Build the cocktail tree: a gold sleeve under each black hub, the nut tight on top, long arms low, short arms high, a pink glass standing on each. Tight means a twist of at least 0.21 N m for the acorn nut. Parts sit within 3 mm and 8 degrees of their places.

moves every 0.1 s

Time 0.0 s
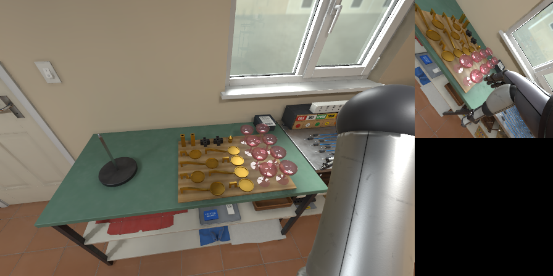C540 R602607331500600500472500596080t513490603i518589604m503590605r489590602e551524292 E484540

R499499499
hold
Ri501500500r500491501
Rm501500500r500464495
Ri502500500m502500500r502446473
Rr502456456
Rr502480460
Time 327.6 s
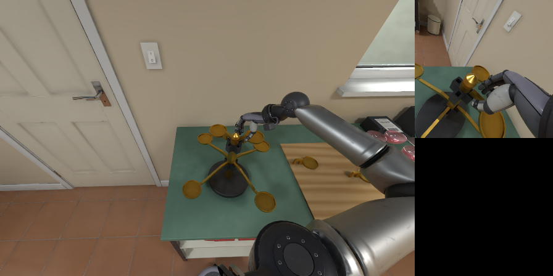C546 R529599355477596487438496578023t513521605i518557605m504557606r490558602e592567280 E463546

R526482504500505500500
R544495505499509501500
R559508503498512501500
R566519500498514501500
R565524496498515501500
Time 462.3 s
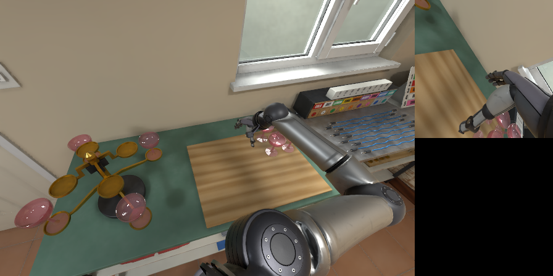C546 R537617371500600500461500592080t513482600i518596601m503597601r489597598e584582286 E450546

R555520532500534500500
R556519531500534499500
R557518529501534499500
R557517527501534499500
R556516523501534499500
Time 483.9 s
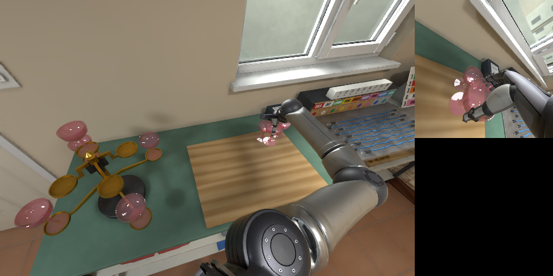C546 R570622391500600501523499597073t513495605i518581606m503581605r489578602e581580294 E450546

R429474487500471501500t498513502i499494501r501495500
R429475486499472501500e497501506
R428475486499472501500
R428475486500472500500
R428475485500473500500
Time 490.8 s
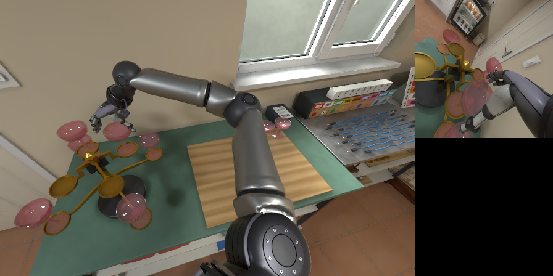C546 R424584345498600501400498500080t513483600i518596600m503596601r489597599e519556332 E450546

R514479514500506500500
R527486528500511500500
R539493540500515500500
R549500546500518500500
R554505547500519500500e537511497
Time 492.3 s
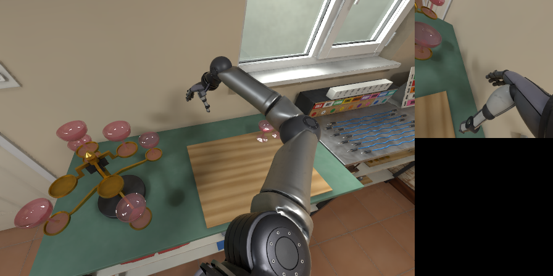C546 R490594393499600501428499570080t512483600i518596600m503596601r489597599e555567323 E450546

R565525524500521500500
R565525523501521500500
R565526521500522500500
R566526520500522499500
R566526518500522499500
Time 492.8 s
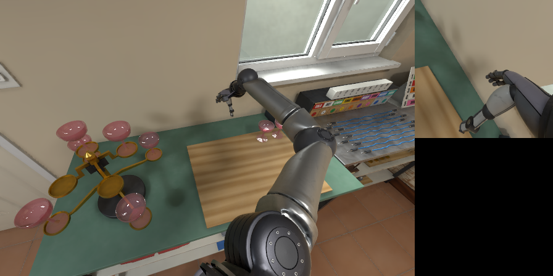C546 R519606404499600501455499589080t512483600i518596600m503596601r489597599e564572317 E450546

R566526517500522499500e510503491
R566527515500523500500e508501492
R566527514500524500500
R566527513500525500500
R565527512500525500500
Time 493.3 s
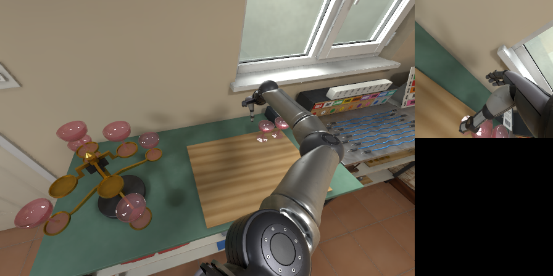C546 R549619411499600500489500599080t512483600i518596600m503596601r489597599e566573314 E450546

R563527510500525499500
R558526508500524499500
R546522506501519499500
R532517504501514499500
R517509501501508499500
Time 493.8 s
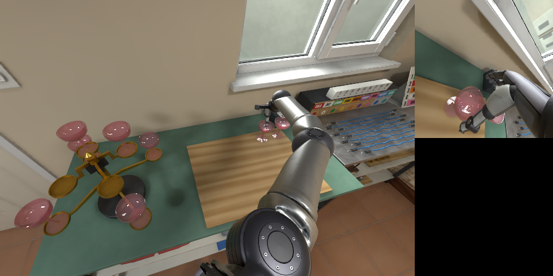C546 R573630415500600500521500598080t512483600i518596600m503596601r489597599e562573318 E450546

hold
hold
R499499499500500500500
hold
hold
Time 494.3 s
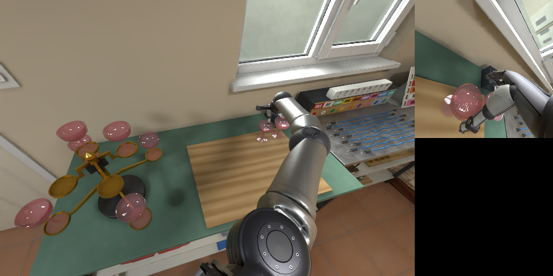C546 R575631415500600500524500597080t512483600i518596600m503596601r489597599e561573319 E450546

hold
hold
hold
R498498498
hold
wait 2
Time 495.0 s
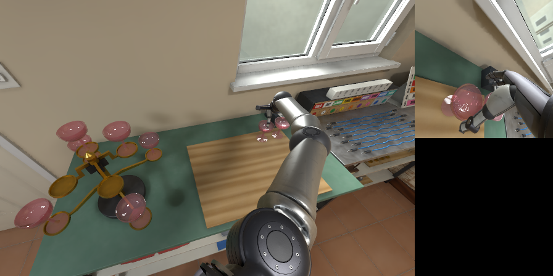C546 R574631415500600500524500597080t512483600i518596600m503596601r489597599e561573319 E450546

R498511499
R498524500
R498530500
R499528500
R499518499
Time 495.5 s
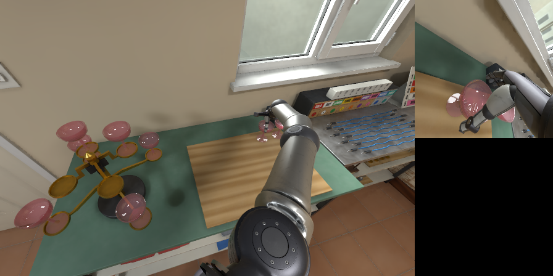C546 R574641415500600500524500597080t512483600i518596600m503596601r489597599e557575322 E450546

hold
hold
hold
hold
Rt500505503i500497502m500496503r500495503
hold
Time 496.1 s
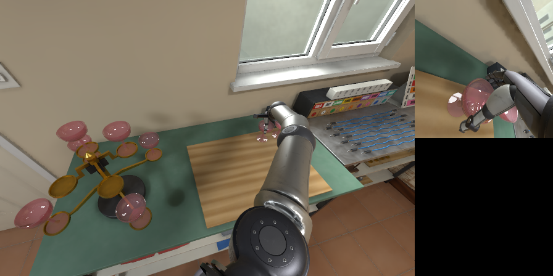C546 R574642416500600500524500597080t512484601i518595601m503595603r489594600e555575323 E450546

Ri500496503m500495503r500494503
Rt500507503i500496503m500494502r500494501
Ri500494503m500494501r500494501
Rt500505502i500493503m500495501r500494500
Rt500503501i500494502m500495500r500494500
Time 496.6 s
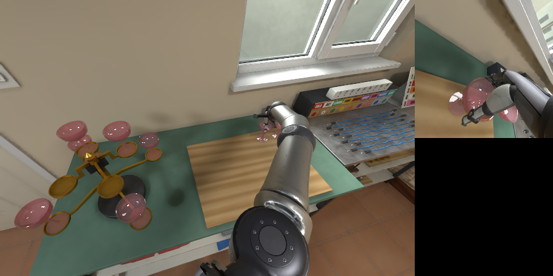C546 R574642416500600500524500597080t512491604i518588605m503587605r489585602e555575323 E450546

Rt500498499i499500500m500495500r500495500
Ri500501500m500495500r500495500
Rm500495500r500495500
Rm500495500r500495500
Ri500501500m500495500r500495500
Rt500504501i500498500m499500500r500499500
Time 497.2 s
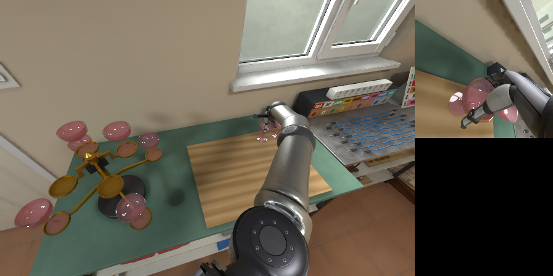C546 R574642416500600500524500597080t513488602i518589604m504579605r489577602e555575323 E450546

Rt500510503i500495501m500499500
Rt500515504i500493502m500498500r500501500
Rt500518504i499493502m500496500r500499500
Rt500516503r501498500
Rt500514503m500496500r501497500
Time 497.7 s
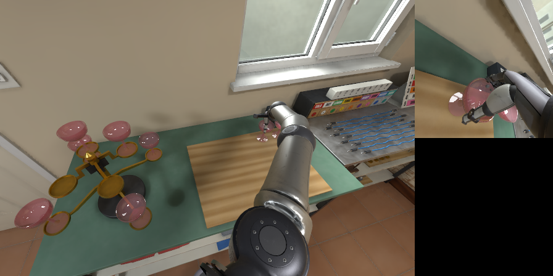C546 R574642416500600500524500597076t513493604i518585606m503579605r489578602e555575323 E450546

hold
Rt499513503
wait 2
R498491499
R494483497500499500500
R481475493500495500500
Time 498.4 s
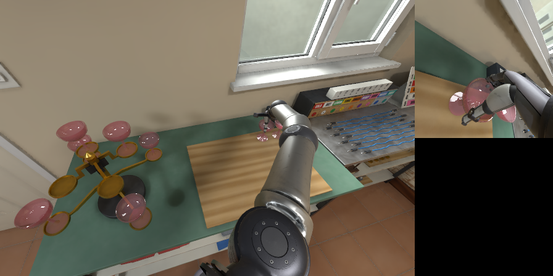C546 R574640415500600500524500597078t513492604i518585606m503579605r490578602e557574322 E450546

R467471488500491500500
R452466482500487500500
R443462477501484499500
R439462472501482499500
R437463469500482499500
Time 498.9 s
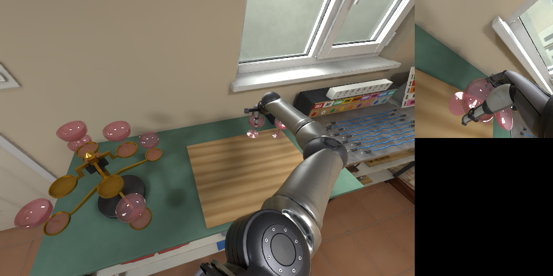C546 R554626408500600501505499600077t513492604i518585606m503579605r490578602e570576311 E450546

R437466466499481500500
R436468465499481500500e507498492
R437469463499481500500e504496496
R437470461499481500500
R438471459498481500500t498513502i500494501r500498501
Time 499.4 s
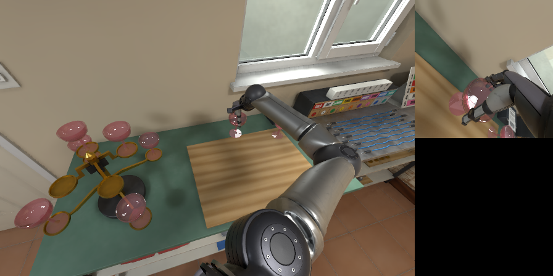C546 R527611393501600501477499597077t513492604i518585606m503579605r490578602e573575307 E450546

R438471459499480500500
R438472458499480500500
R439473457499480500500
R439474456498480500500t501513503m501497500r500498500
R439474456498481500500
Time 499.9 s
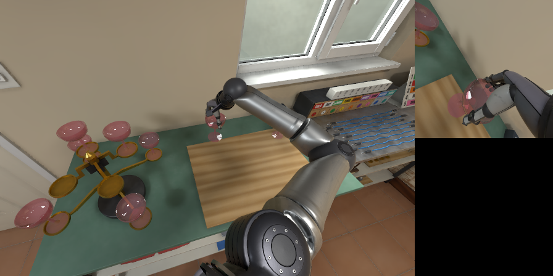C546 R500599374501600501450500587076t511492604i518584606m503578605r489577603e570574311 E450546

R439474455499481500500
R440474455500481499500
R441475454500480499500
R441476454499480500500
R441477454499480500500
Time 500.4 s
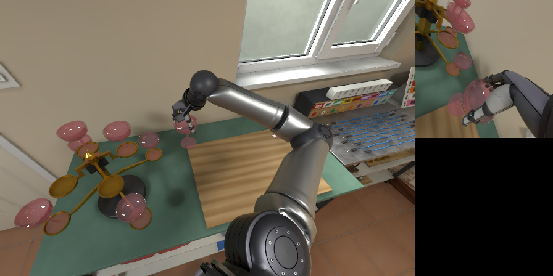C546 R474588354502600500427501568077t512491604i518584606m504578605r489577603e559568320 E450546

R440477455499480500500
R440478455500480500500
R440479455500480500500e451479518
R439480455500480500500e447480515
R438481455500479500500t502514503i499496501e443479511
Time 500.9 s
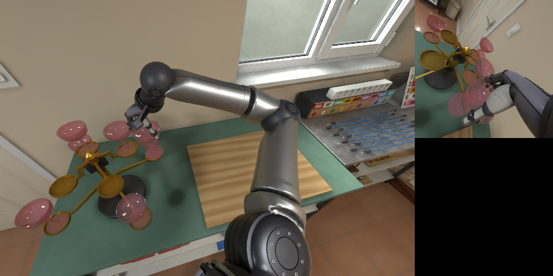C546 R448578335502600500409502542077t512491604i518584606m504578605r489577603e539558329 E450546

R437483456500479500500e441480507
R436484457500479500500e439481502
R435487459500479500500e436484497
R434489461500478501500e435488492
R432492465500477501500e433493487
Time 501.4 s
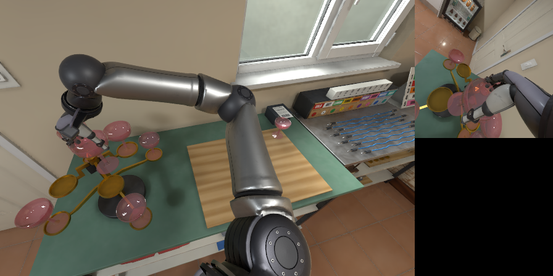C546 R419572317503600501401503511076t514492604i518584606m504578605r489577603e511550330 E450546

R431496470500477501500t498513503m500497500e432498482
R430503478500478500500e432503476
R434510486500479500500
R449516494500484501500
R467518499500490501500
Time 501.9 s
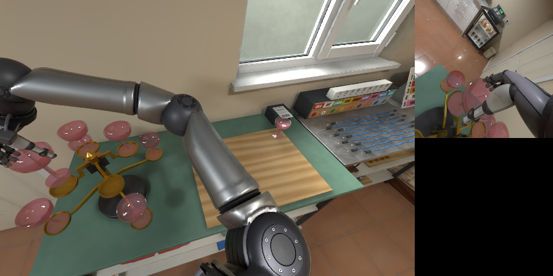C546 R391574307503600501403503478078t513491604i518584606m503579606r489577603e482551319 E450546

R485513502
R495506501
R499502500501500501500
R500500499
hold
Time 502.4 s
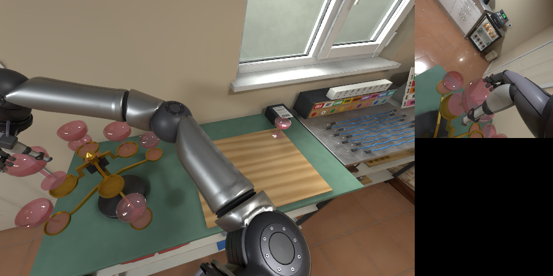C546 R386578308502600502403502474078t513491604i518584606m503579606r489577603e478553318 E450546

hold
hold
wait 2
R502499499t499513503i500496501
hold
hold
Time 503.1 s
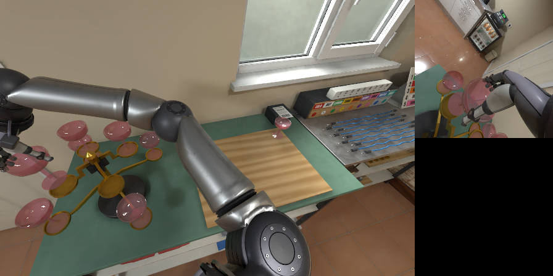C546 R387577308502600502403502474078t513491604i518585606m503579606r489577603e479553318 E450546

hold
hold
R502506498
R503513498501500500500
R503519498
R502520499
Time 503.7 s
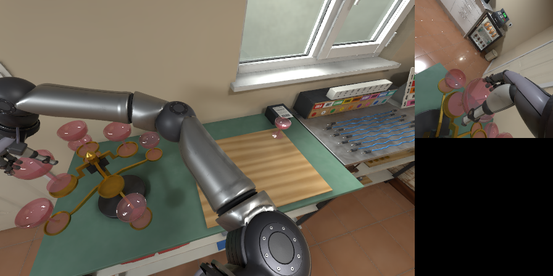C546 R387582308502600503403502474078t513491604i518585606m503579606r489577603e480554319 E450546

R501518499
R501514499e500509503
R500508498
hold
hold
hold
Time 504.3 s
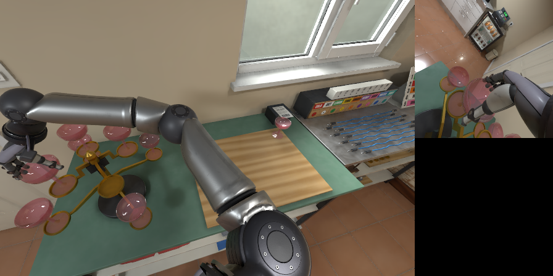C546 R387587308502600503403502474078t513491604i518585606m503579606r489577603e481557320 E450546

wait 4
R500500499
hold
hold
Rt499506501i500498500m500498500r500499500
Rt500499500i500501500m500499500r500500501
Ri500501500m500502500r500502500
Rt500498499i500503499m500503500r500503500
R500500498t500497498i500504498m500505500r500505500
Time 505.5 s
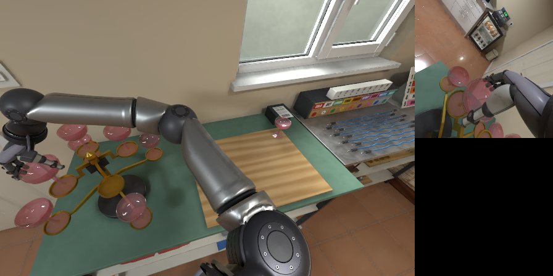C546 R387587308502600503403502474080t513489603i518586605m503581606r489579603e481557320 E450546

Rt500493496i500509496m500512499r500510499
Rt500493496i500509496m500515496r500515496
Rt500496498r500513496
Ri499503498r500509496
hold
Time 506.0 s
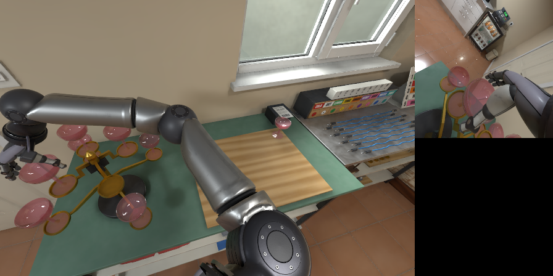C546 R387587308502600503403502474080t513482599i518596601m503596602r489596599e481557320 E450546

hold
hold
R500487498
R500477499
R502472504501505500500
R506475512501511500500
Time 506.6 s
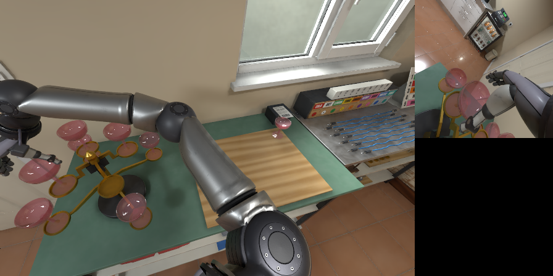C546 R387581308502600503403502476080t513482599i517596600m503596602r489597598e481554319 E450546

R513482525500519500500e515490507
R520487537500526500500e524494512
R527490544500529501500
R531492544500528501500
R528493535500522501500
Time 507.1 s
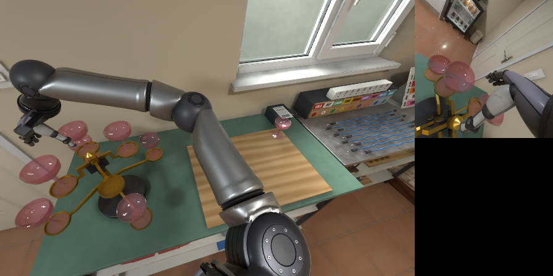C546 R396576324502600502401502512080t513482599i517596600m503596602r489597598e491551324 E450546

R522494525500515500500
R512496513500508500500
R505498505
hold
hold
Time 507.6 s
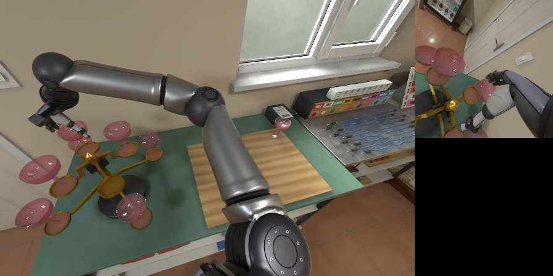C546 R402575331502600501403501526080t513482599i517596600m503596602r489597598e496549326 E450546

R500499498
hold
hold
hold
R500498498
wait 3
B500499499
B498495490
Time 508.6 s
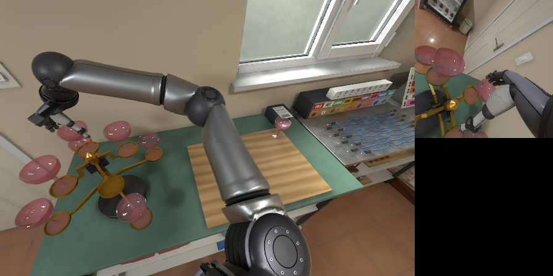C546 R402574331502600501403501526080t513482599i517596600m503596602r489597598e496549326 E450546

R500500498 B495487474
B491479457
R505498501 B488473444
B486469437
R502498499500500500500 B487469437
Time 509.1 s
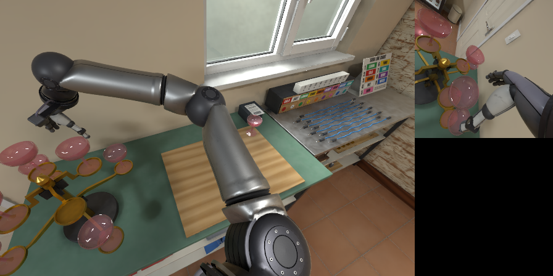C546 R402574331502600501403501526080t513482599i517596600m503596602r489597598e496549326 E450546

B488472443
R498500497 B491478455
B494486472
B498494487
B501493486
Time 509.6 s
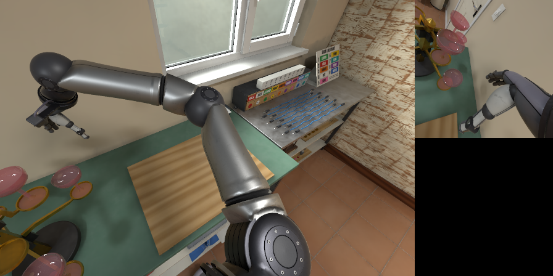C546 R401574331502600501403501526080t513482599i517596600m503596602r489597598e495549325 E450546

B502485472
B503475455
B503468443
B503465437
B503466438
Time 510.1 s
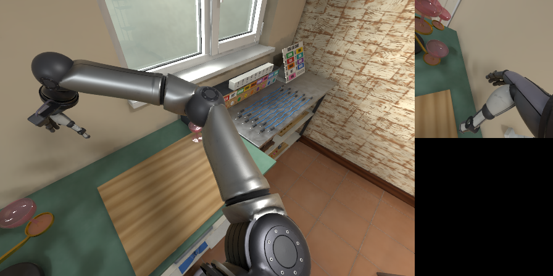C546 R402575331502600501403502526080t513482599i517596600m503596602r489597598e496549325 E450546

B503471445
B502478458
B501487475
hold
hold
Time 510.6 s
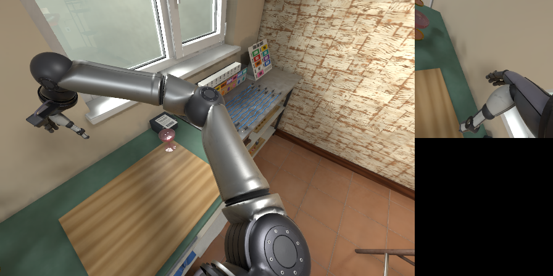C546 R401574330502600501403501526080t513482599i517596600m503596602r489597598e495549325 E450546

hold
hold
hold
hold
hold
